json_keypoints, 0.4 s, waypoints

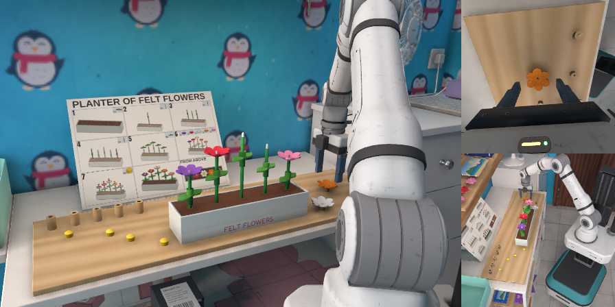R -34 -589 68, 1 0 -100, -42 91 0, 74. Base. Camera 269 420 454, -2 -95 -31, -100 2 1
{"arm": {"points": [-35.1, -589.2, 187.6, -14.5, -632.0, 67.8, -54.1, -546.3, 67.5]}, "base": [0.0, 0.0, 0.000]}

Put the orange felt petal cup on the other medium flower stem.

{"arm": {"points": [-35.2, -589.5, 158.9, -14.7, -632.5, 39.1, -54.3, -546.8, 38.8]}}
